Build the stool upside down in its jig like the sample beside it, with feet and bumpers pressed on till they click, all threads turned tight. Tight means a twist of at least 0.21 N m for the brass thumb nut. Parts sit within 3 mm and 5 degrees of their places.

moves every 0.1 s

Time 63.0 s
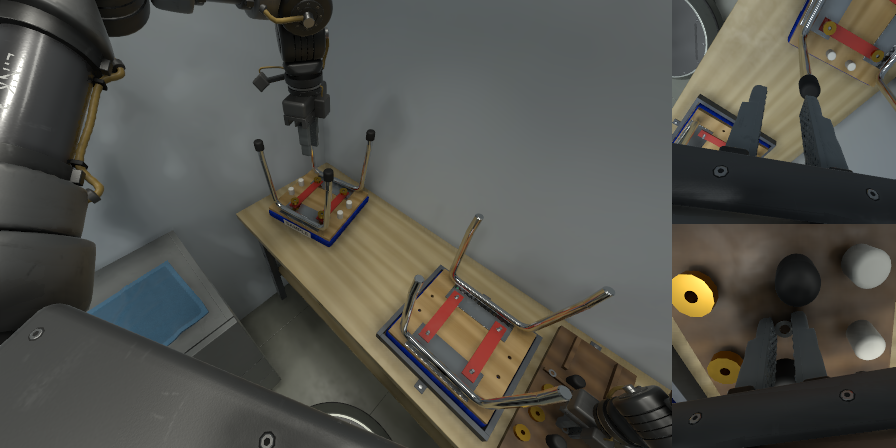C549 R622685262500600500569500428014e652571230 L482590383500600500534500594029e436508342

R498484500
R493476502
R485473505
R473473511
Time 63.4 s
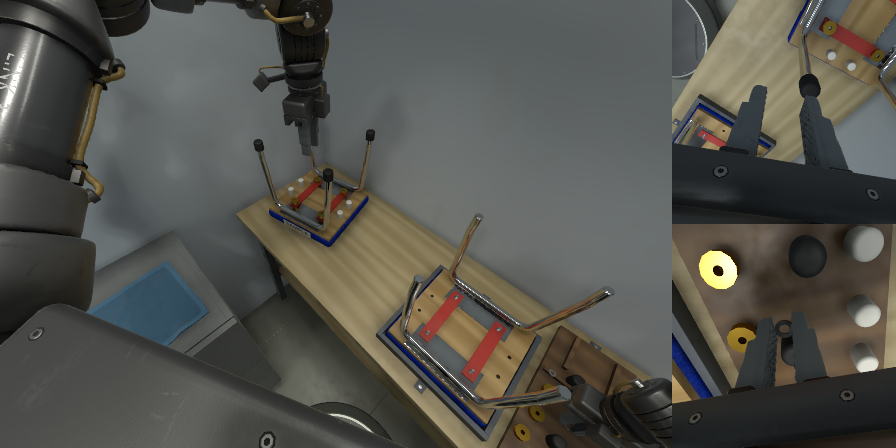C549 R618675264500600500569500428014e653567229 L482590383500600500534500594029e436508342

R464475517
R462477525e490495546
R463478531e486492554
R464478535
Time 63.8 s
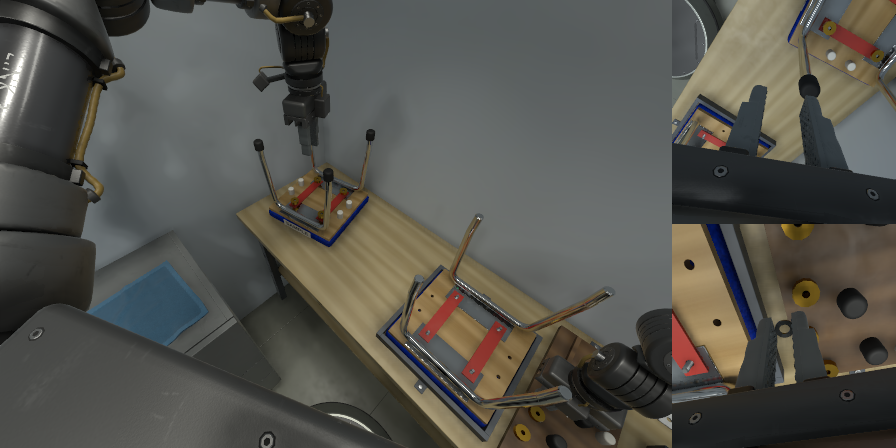C549 R602666274500600500569500428014e649565246 L482590383500600500534500594029e436508341

R465478537
R466478538
R467478538
R467478539
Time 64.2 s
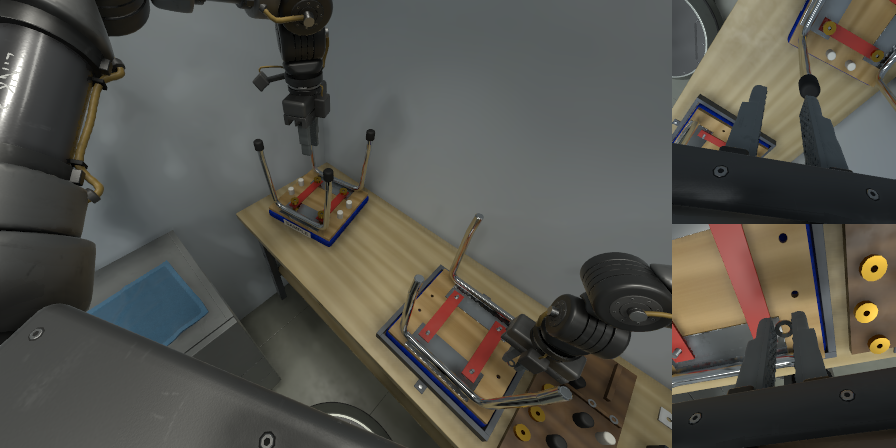C549 R588656290500600500569500428014e640560267 L482590383500600500534500594029e436508341

R467478539e471482542
R467478539
R469480539
R477489538
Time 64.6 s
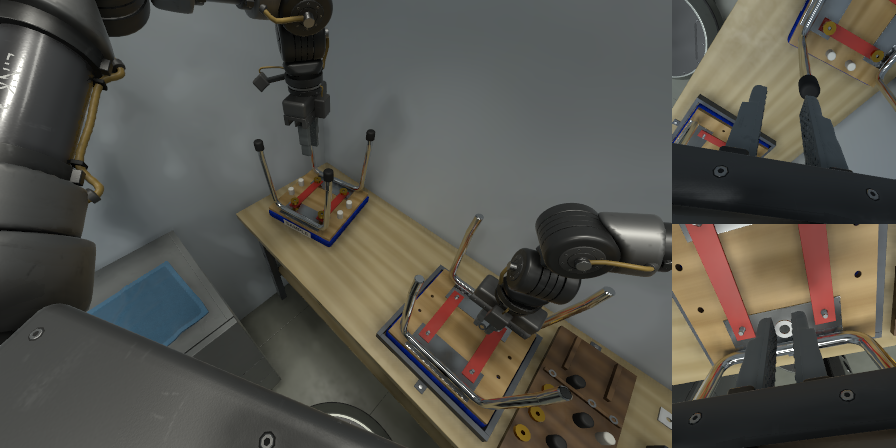C549 R575648307500600500569500428014e627554283 L482590383500600500534500594029e436508341

R487500540
R500515540
R510525541
R515531538
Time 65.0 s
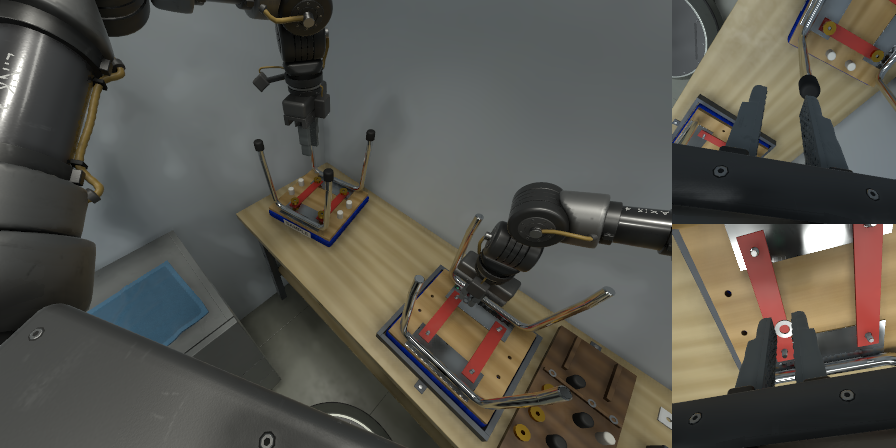C549 R576655323499600499569500428014e619557290 L482590383500600500534500594029e436508341

R515531534
R512527525e488515507
R508521517e490510506
R504512508
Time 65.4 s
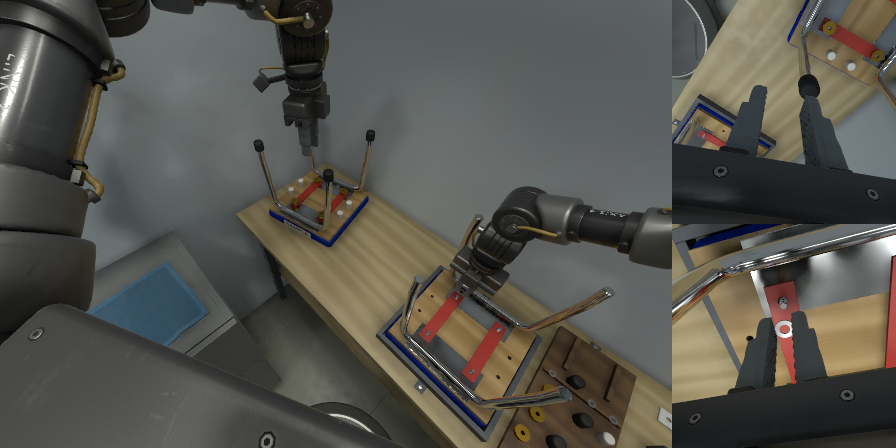C549 R580665333500600499569500428014e614563294 L482590383500600500534500594029e436508341

hold
hold
R501500499
hold
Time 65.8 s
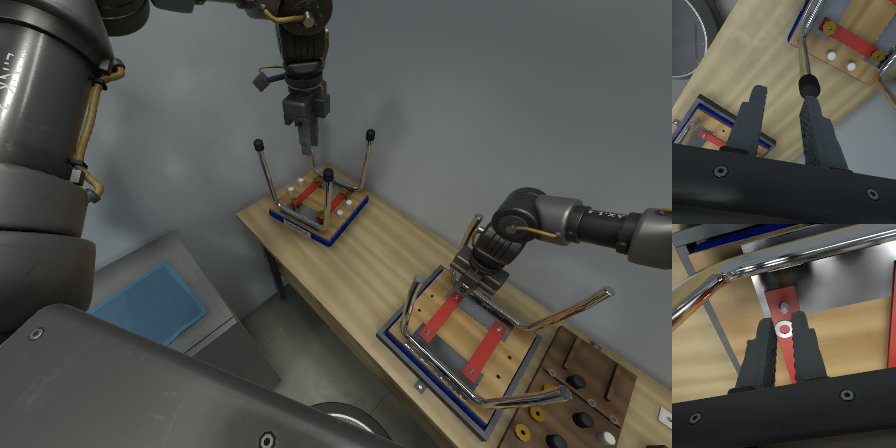C549 R580665333500600500569500428014e613564294 L482590383500600500534500594029e436508342

hold
R500505500
R501511501
R501515501
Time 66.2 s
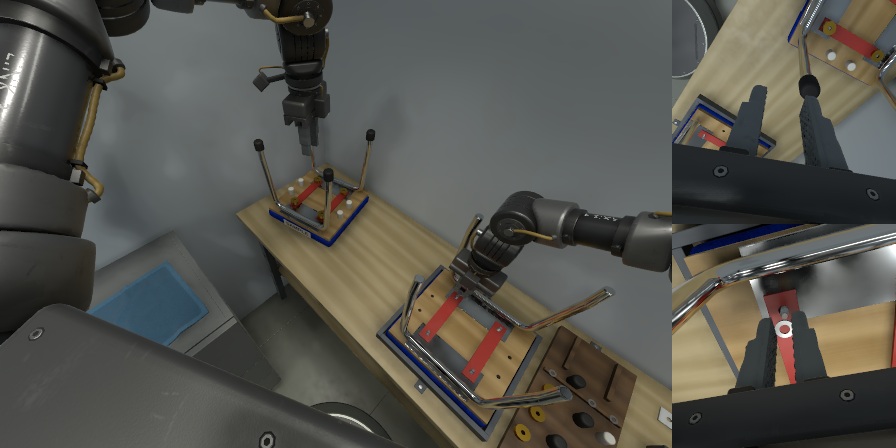C549 R580668334500600500569500428014e613565294 L482590383500600500534500594029e436508342

R501515501
R501514500
R501512500
R500510500
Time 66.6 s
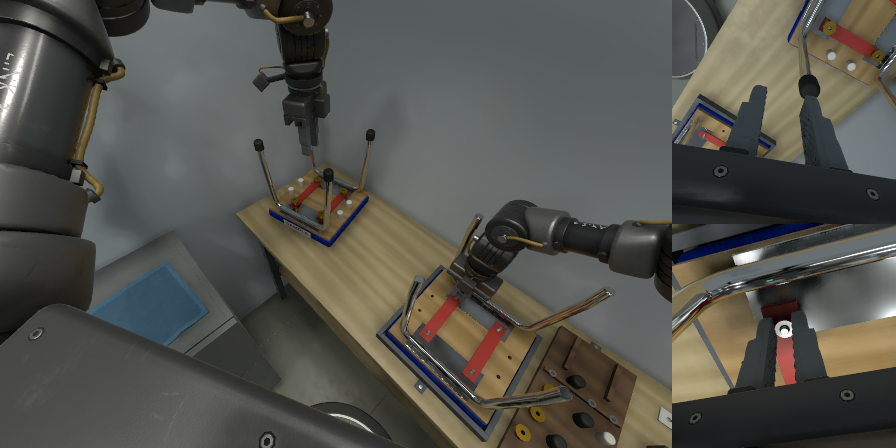C549 R581674334500600500569500428014e612570294 L482590383500600500534500594029e436508341

R500507500
R500504500
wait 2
R500500500500500500512
hold
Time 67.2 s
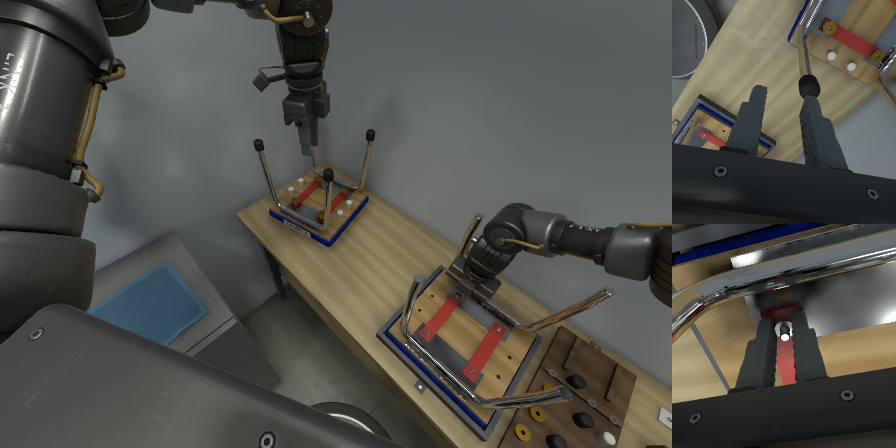C549 R581676334500600500569500428014e611571294 L482590383500600500534500594029e436508341

hold
hold
hold
hold
R500492497
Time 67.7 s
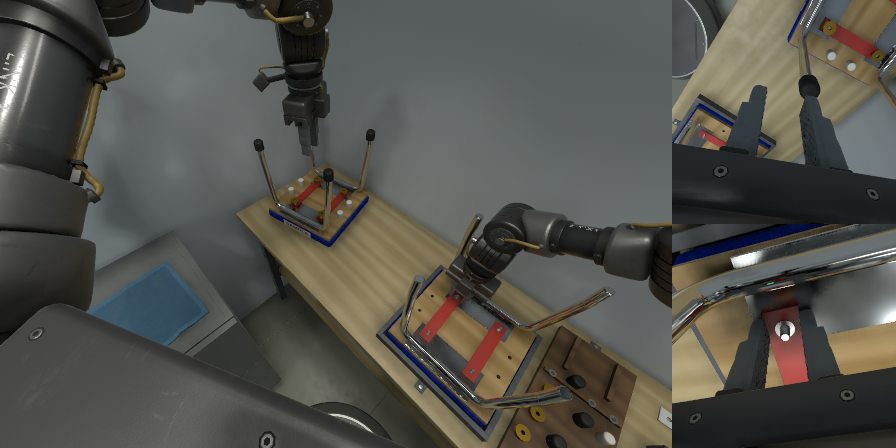C549 R581676334500600500569500428026e611571294 L482590383500600500534500594029e436508341

R500485493500501500500
R500483482500503500500
R499486468500504500500
R499490455500506500500
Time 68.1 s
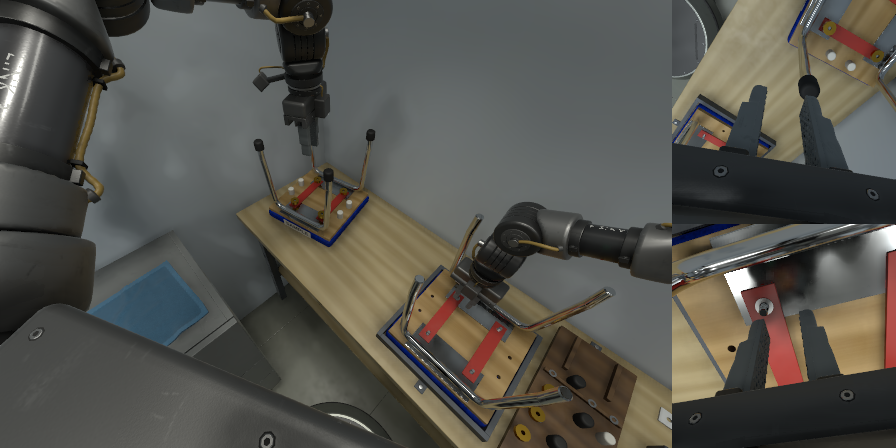C549 R580669326500600500567500425026e617567290 L482590383500600500534500594029e436508341

R501493446500508500500e526498478
R506494444500513500500e529496474
R511491447500519500500e529497471
R519489449499526500500e531496466
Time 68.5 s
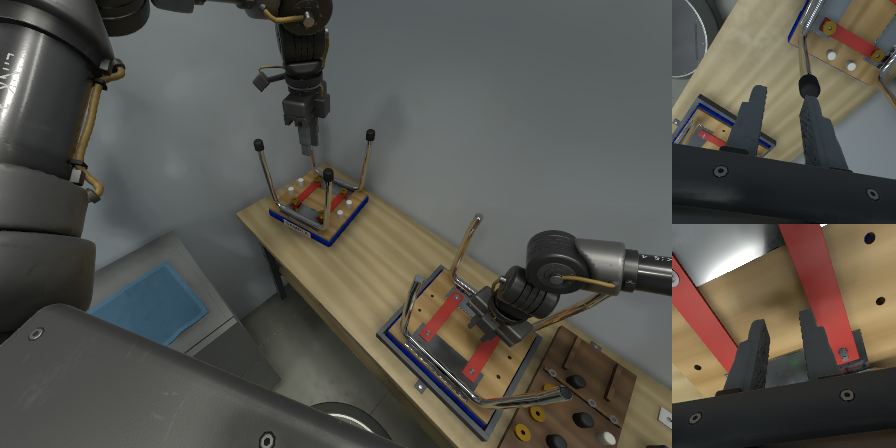C549 R583666304500600501551501414026e629566280 L482590383500600500534500594029e436508341

R526487451499530500500
R530486454499533500500
R533487458499535500500
R536494470500536500500
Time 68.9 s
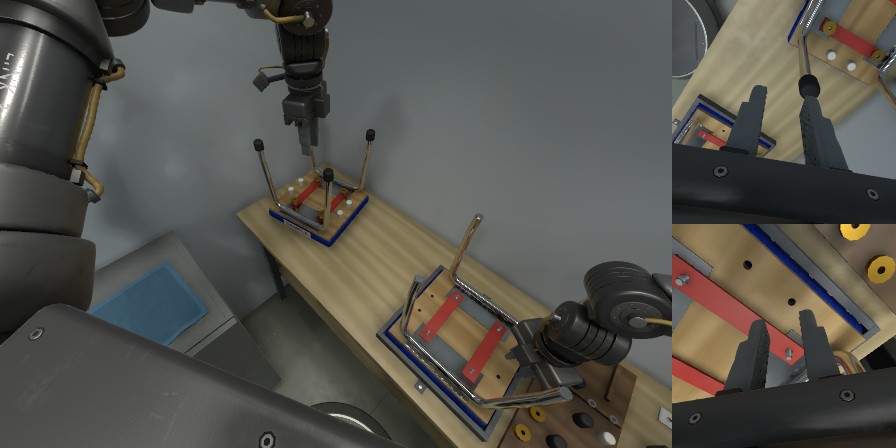C549 R595660285500600500507500400026e643563261 L482590383500600500534500594029e436508341

R540502484500536500500
R545511500500535500500
R549517511500535500500e508501477
R548521516500534500500
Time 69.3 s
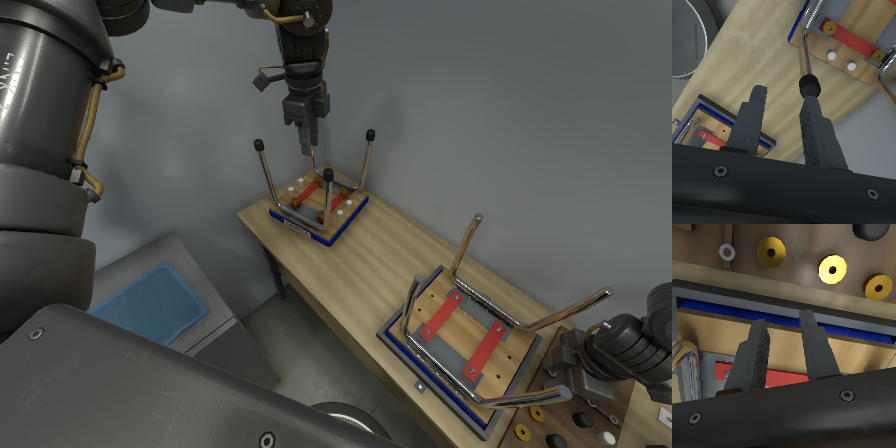C549 R613664283500600500457500410026e649563246 L482590383500600500534500594029e436508342

R544522515500530500500
R532520511500522500500
R520516507500514500500
R509509504500507499500
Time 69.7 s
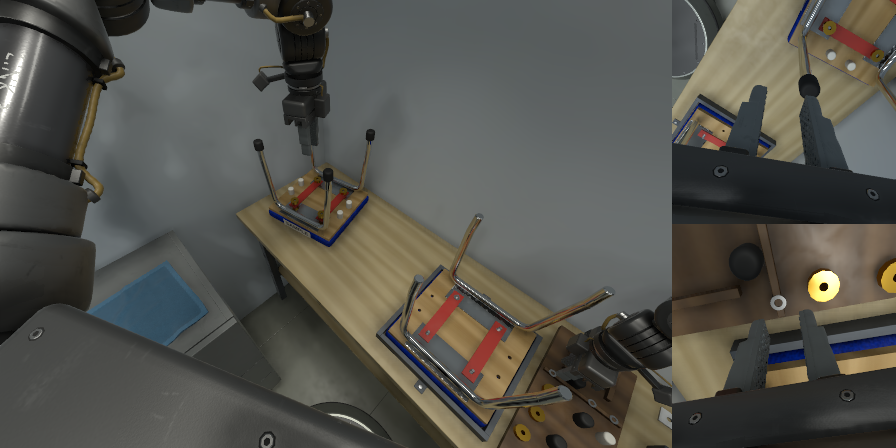C549 R627672288499600500429499430026e649566244 L482590383500600500534500594029e435508341

hold
hold
hold
hold
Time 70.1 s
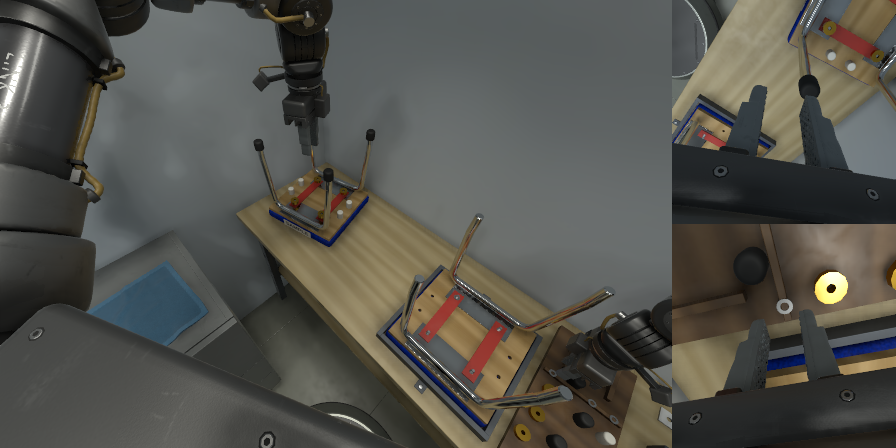C549 R628673289501600500427500431026e649567245 L482590383500600500534500594029e436508341

R500505500
R499510500501500501500
R499515500
R500517499
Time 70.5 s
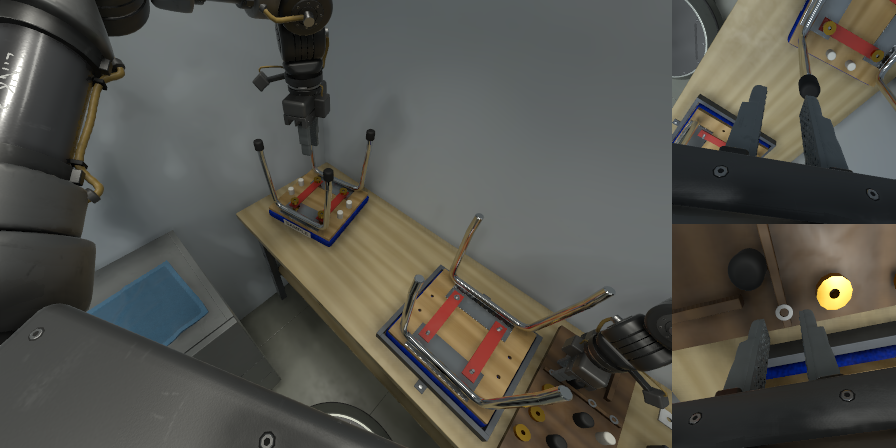C549 R628678289500600501427500431026e649569245 L482590383500600500534500594029e436508341

R500516500
R500514500
R499509500
R499506499
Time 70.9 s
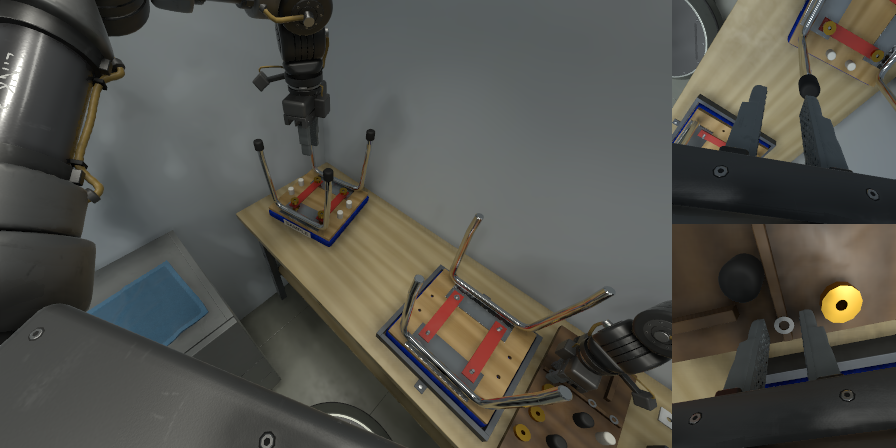C549 R628683288500600500428500431026e648573246 L482590383500600500534500594029e436508341

hold
R500501500
hold
R500500500500500500486
hold
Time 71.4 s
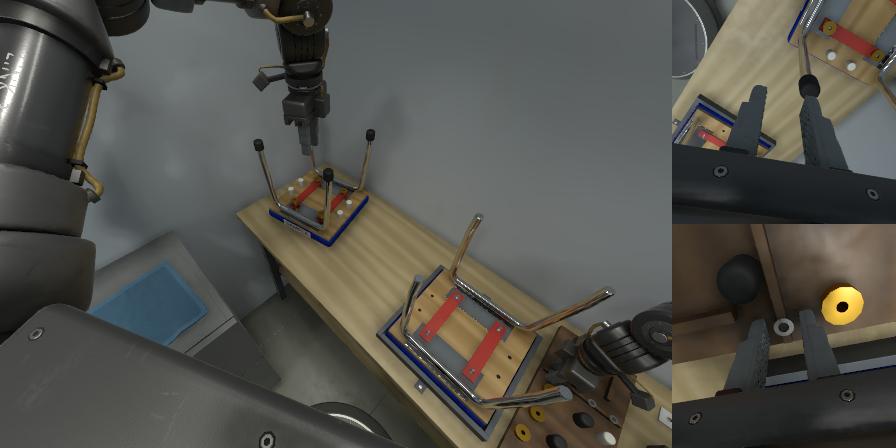C549 R628684289500600501428500431021e648573246 L482590383500600500534500594029e436508341

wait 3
R500500500500500500497
hold
hold
R499491500
R498483499500499500500
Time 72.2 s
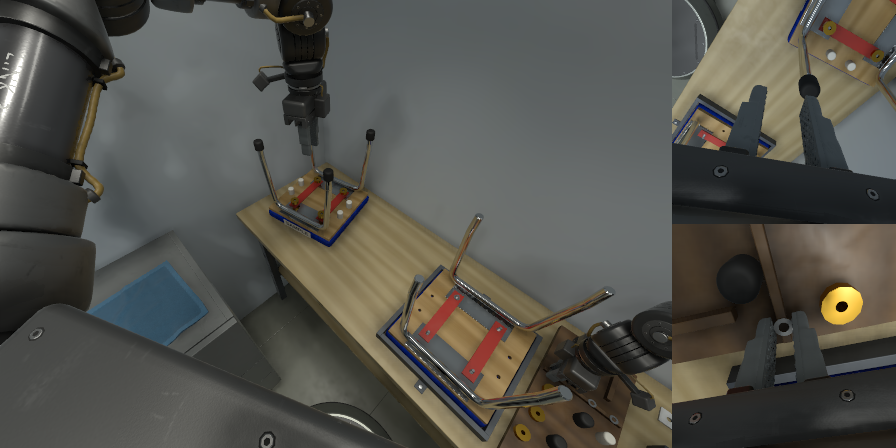C549 R628682288500600500428500431015e648573246 L482590383500600500534500594029e436508341

R490478496500496500500e504485497
R479478493500491500500
R466481495500484500500
R456486498500478500500
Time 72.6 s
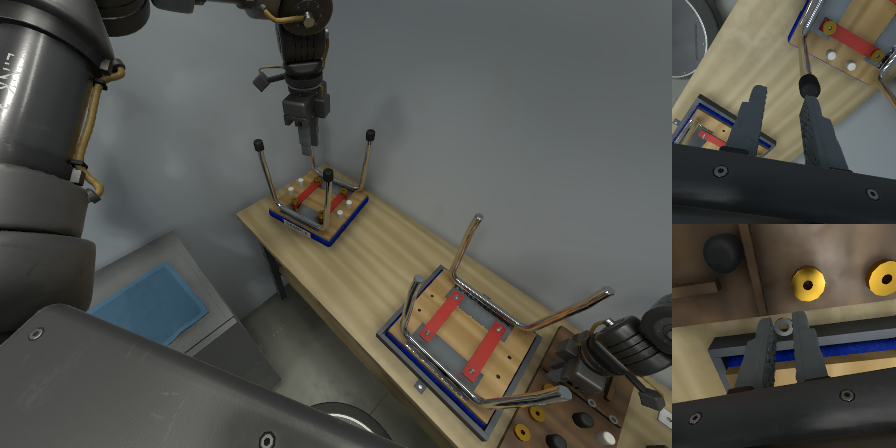C549 R620674287500600501437500422015e649568246 L482590383500600500534500594029e436508342

R450488508500472500500
R450488518500469500500
R450488524499467500500e475497551
R449489525499467500500e471494553
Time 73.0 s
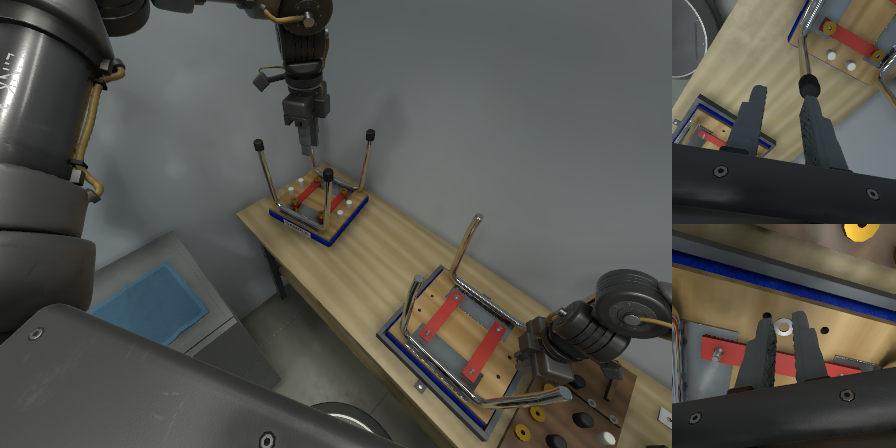C549 R599669292499600501476501403015e642568262 L482590383500600500534500594029e436508342

R448489524500468500500
R447490522500471500500
R446492520500474500500
R445494519500476500500
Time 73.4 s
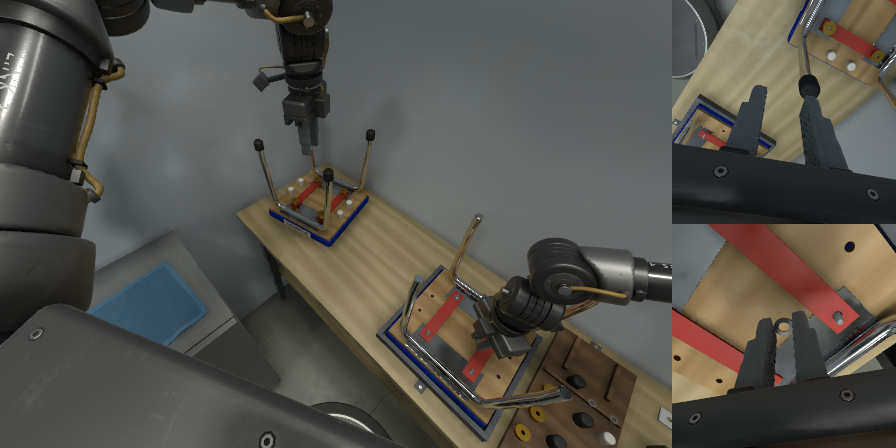C549 R577665302500600500519500402015e627567282 L482590383500600500534500594029e436508342

R448496517500479500500e457499538
R452498515500481500500e459500532
R464502511501486500500e468502522
R477505507501491500500
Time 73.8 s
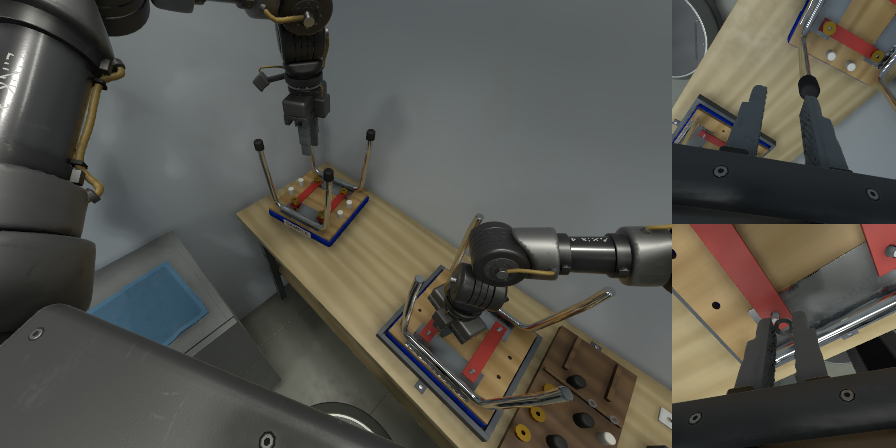C549 R557664308500600500544500410015e610567295 L482590383500600500534500594029e436508341

R490504503500495500500
R497501501
hold
hold
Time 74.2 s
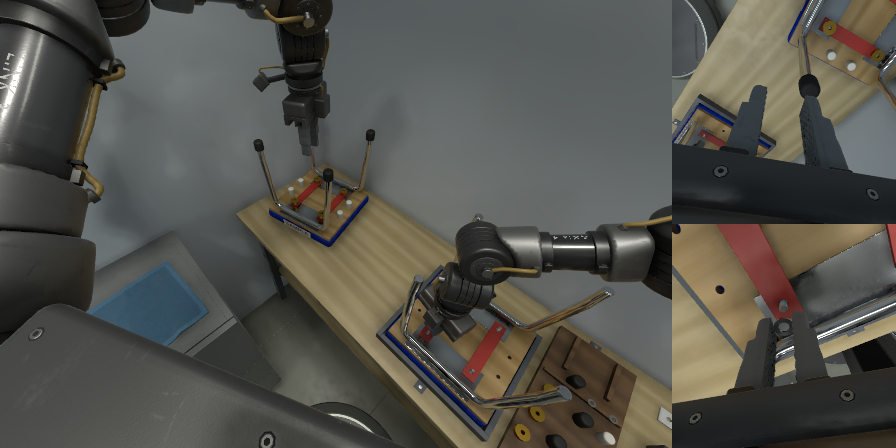C549 R554665309500600500548500412015e607568297 L482590383500600500534500594029e436508341

R500500500
hold
R500501500
R501505500
R501510500
R500514500
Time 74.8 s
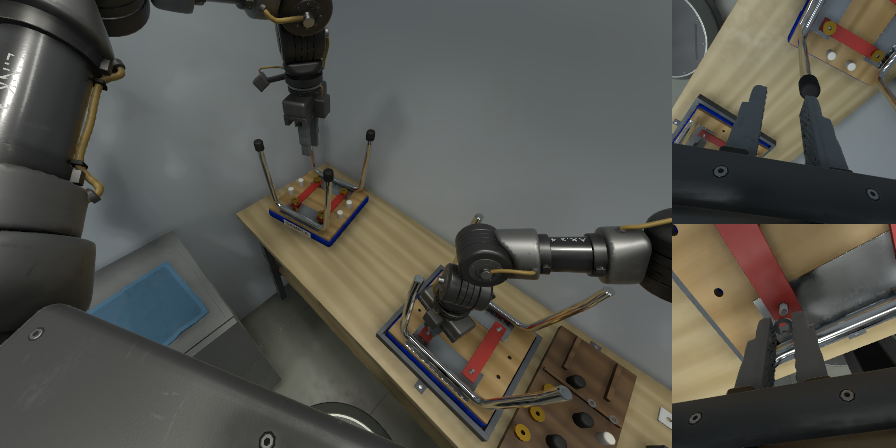C549 R555667309500600500548500412015e607569297 L482590383500600500534500594029e436508342

R499516500
R500516500
R501513500
R500510500
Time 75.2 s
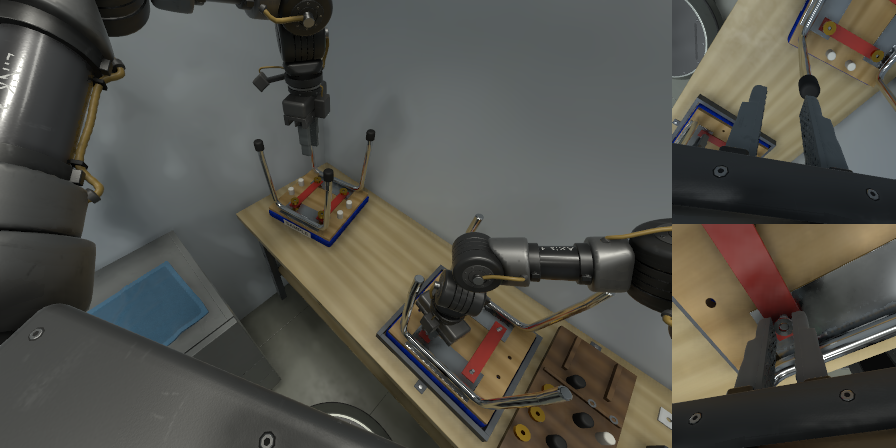C549 R555674309500600500548500412015e606574296 L482590383500600500534500594029e436508341

R500507500
R500504500
hold
hold
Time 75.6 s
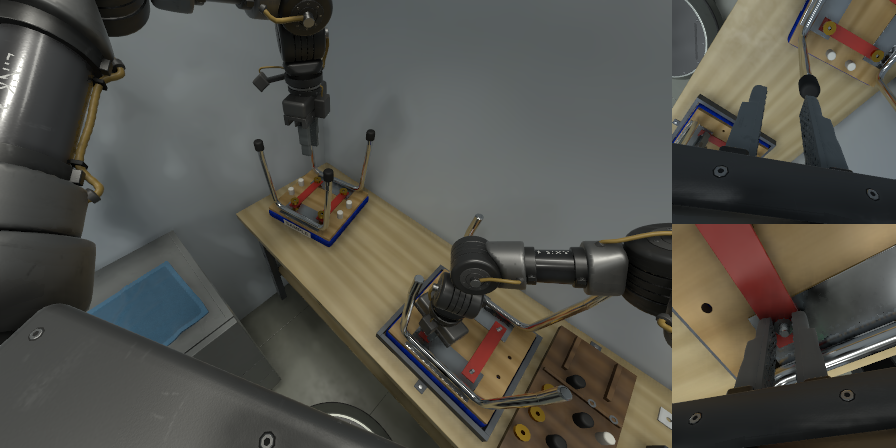C549 R555676309500600500548500412015e606576296 L482590383500600500534500594029e436508341

hold
R500500499500500500511
hold
hold
R500500500
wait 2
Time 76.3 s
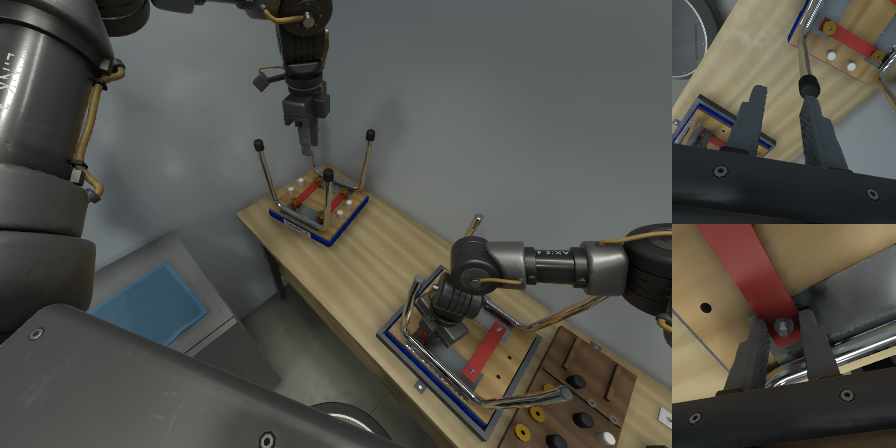C549 R555676309500600500548500412026e606576296 L482590383500600500534500594029e436508342

R502493499500501500500
R506486497500503500500
R517484493500507500500
R529487488500512500500
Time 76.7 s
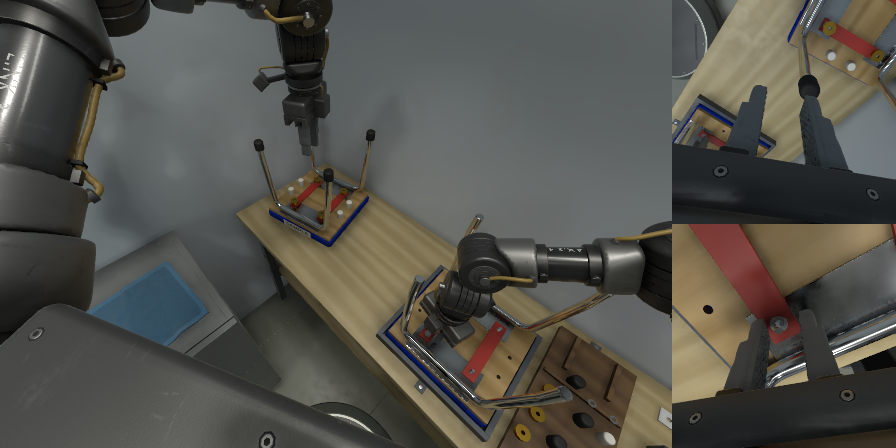C549 R558671308500600500544500410026e610573294 L482590383500600500534500594029e436508341

R541493483500517500500e538491475
R549498480500521500500e543494467
R553501478500523500500e545496460
R553501477500523500500e543496456
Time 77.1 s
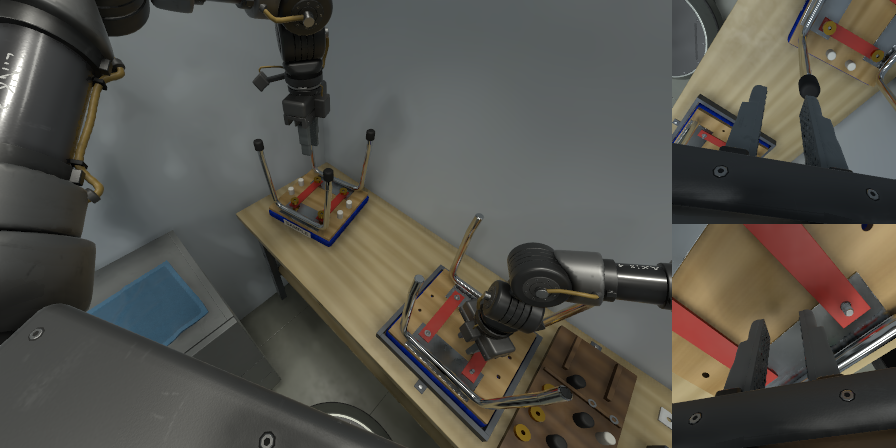C549 R577669300500600501517501401026e627570281 L482590383500600500534500594029e436508341

R552501478500523500500e540494454
R553500478500523500500e536493452
R553500478500523500500
R553501477500523500500
